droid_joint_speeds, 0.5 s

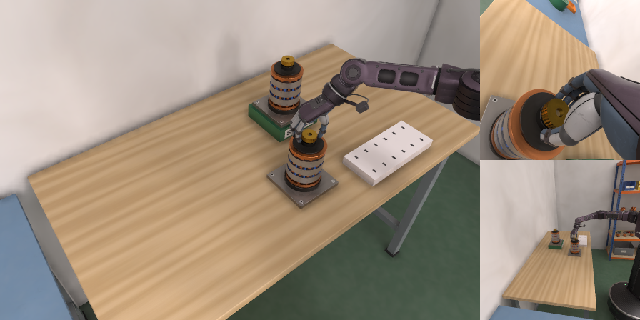R joints 87 60 -95 58 120 -54 -48, 577 -391 183, 0 0 -100, 82 58 0, 46, tips 13 10 105, 17 69 105, 3 69 105, -10 69 102, -22 69 93. Torso joints 717. Base. Camera 444 391 891, 27 -64 -72, -92 -39 0

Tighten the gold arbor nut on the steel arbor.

[0.00, 0.00, 0.00, 0.00, 0.00, 0.00, 0.00, 0.74, 0.000, 0.004, 0.000, 0.000, -0.011, 0.000, 0.000, -0.014, 0.000, -0.001, -0.014, 0.000, 0.000, 0.006, 0.000, 0.000, 0.000, 0.000, 0.000]
